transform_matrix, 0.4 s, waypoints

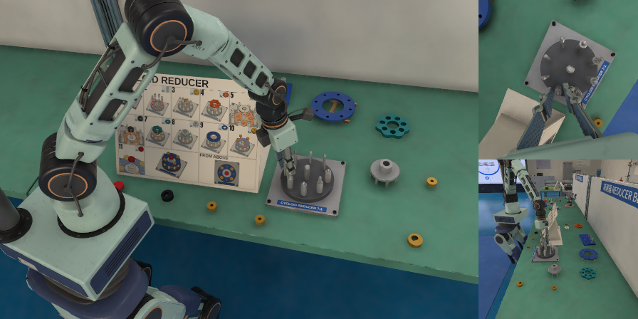R 429 -289 69, 13 -9 -99, -58 -82 0, 25. Base. Camera -341 -643 1024, 57 37 -74, 47 -88 -8
matrix: 0.806 -0.579 0.127 0.429 -0.571 -0.815 -0.095 -0.289 0.158 0.004 -0.987 0.069; gripper: 0.025
base: 0.000 0.000 0.000

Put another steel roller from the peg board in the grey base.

matrix: 0.805 -0.579 0.126 0.429 -0.572 -0.815 -0.093 -0.289 0.157 0.003 -0.988 0.093
